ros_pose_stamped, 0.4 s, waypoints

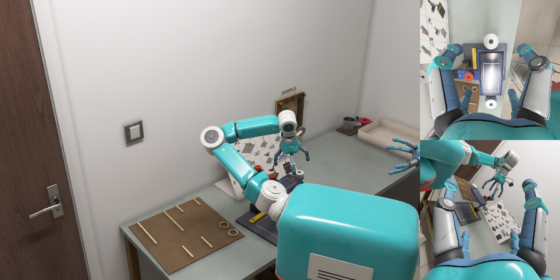R 391 -107 405, -28 96 -7, 96 28 1, 126, tips 0 -73 123, 72 0 123, 0 72 123, -72 0 123. L 351 269 328, 28 -7 -96, 34 -92 17, 115, tips 0 64 123, 63 0 123, 0 -64 123, -64 0 123. Base. Camera -1184 -44 1253, 81 36 -47, 39 -92 -3
right_pose: {position: {x: 0.3910, y: -0.1068, z: 0.4047}, orientation: {x: -0.435, y: -0.587, z: -0.411, w: 0.545}}
right_gripper: {position: 0.1261}
right_thumb: {thumb_x: 0.0000, thumb_y: -0.0726, thumb_z: 0.1232}
right_index: {index_x: 0.0724, index_y: 0.0000, index_z: 0.1233}
right_middle: {middle_x: 0.0000, middle_y: 0.0724, middle_z: 0.1233}
right_ring: {ring_x: -0.0724, ring_y: 0.0000, ring_z: 0.1233}
left_pose: {position: {x: 0.3506, y: 0.2694, z: 0.3279}, orientation: {x: 0.972, y: 0.185, z: 0.134, w: 0.062}}
left_gripper: {position: 0.1146}
left_thumb: {thumb_x: 0.0000, thumb_y: 0.0638, thumb_z: 0.1230}
left_index: {index_x: 0.0634, index_y: 0.0000, index_z: 0.1230}
left_middle: {middle_x: 0.0000, middle_y: -0.0642, middle_z: 0.1235}
left_ring: {ring_x: -0.0635, ring_y: 0.0000, ring_z: 0.1232}
base: {forward: 0.0000, left: 0.0000, turn_left: 0.000}

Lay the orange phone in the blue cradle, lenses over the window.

right_pose: {position: {x: 0.3909, y: -0.1069, z: 0.4046}, orientation: {x: -0.435, y: -0.588, z: -0.411, w: 0.544}}
left_pose: {position: {x: 0.3497, y: 0.2696, z: 0.3534}, orientation: {x: 0.972, y: 0.185, z: 0.134, w: 0.061}}
left_thumb: {thumb_x: 0.0000, thumb_y: 0.0642, thumb_z: 0.1232}
left_index: {index_x: 0.0637, index_y: 0.0000, index_z: 0.1233}
left_middle: {middle_x: 0.0000, middle_y: -0.0645, middle_z: 0.1230}
left_ring: {ring_x: -0.0643, ring_y: 0.0000, ring_z: 0.1230}
base: {forward: -0.0001, left: 0.0000, turn_left: 0.000}
